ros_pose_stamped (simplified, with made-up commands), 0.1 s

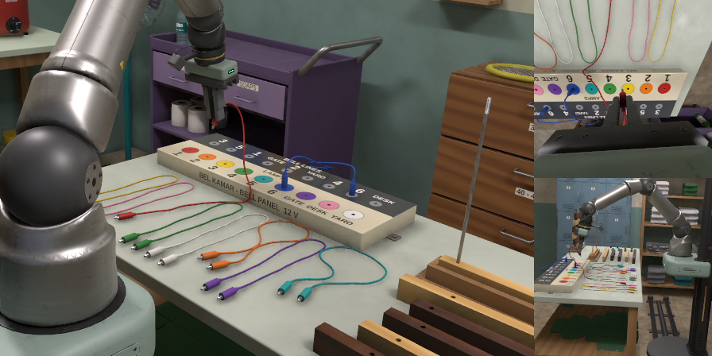R 623 326 175, 20 1 -98, -8 100 0, 11. Camera -323 -643 573, 70 60 -37, 67 -74 6
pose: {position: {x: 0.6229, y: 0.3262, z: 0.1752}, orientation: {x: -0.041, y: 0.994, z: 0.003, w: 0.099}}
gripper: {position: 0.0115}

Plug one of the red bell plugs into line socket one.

pose: {position: {x: 0.6666, y: 0.3319, z: 0.1677}, orientation: {x: -0.071, y: 0.981, z: 0.012, w: 0.180}}
gripper: {position: 0.0003}
